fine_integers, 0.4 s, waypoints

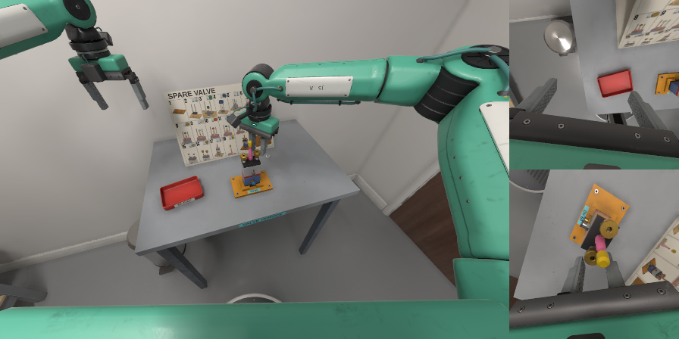R 575 -17 169, 0 0 -100, 58 82 0, 29. L 625 378 302, 0 0 -100, 0 -100 0, 110. Camera 136 1 530, 69 -1 -72, -1 -100 0
57543,-1693,16904,9514,29929,49,2930,62474,37816,30192,31401,15,-32,11000

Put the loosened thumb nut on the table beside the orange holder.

57041,-1961,16738,22157,22250,6,2930,62589,37802,30158,31413,16,-23,11000
